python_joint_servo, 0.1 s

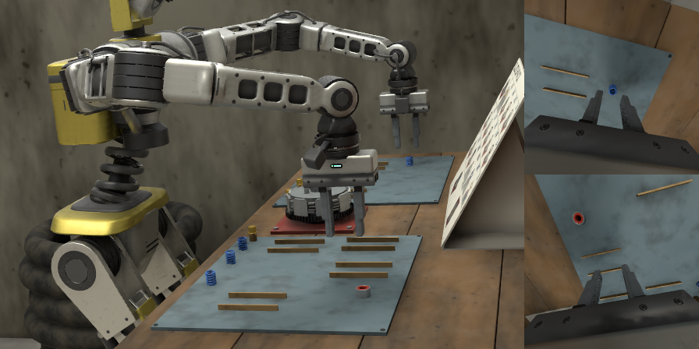R joints 100 50 -111 85 -82 77 -57, 499 -298 74, 0 0 -100, -100 -2 0, 36. L joints 99 60 -114 72 -80 75 -79, 493 440 57, 0 0 -100, 100 1 0, 32. Torso joints 391. Base. Camera 801 -1585 471, -31 93 -22, 95 29 -10
right.servo_j([1.740, 0.869, -1.943, 1.489, -1.434, 1.339, -1.003])
right.gripper.move(0.036)
left.servo_j([1.720, 1.047, -1.995, 1.262, -1.404, 1.312, -1.382])
left.gripper.move(0.032)
torso.move(0.391)
base.move(0.000, 0.000, 0.000)

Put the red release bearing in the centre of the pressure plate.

right.servo_j([1.715, 0.878, -1.954, 1.328, -1.411, 1.329, -1.174])
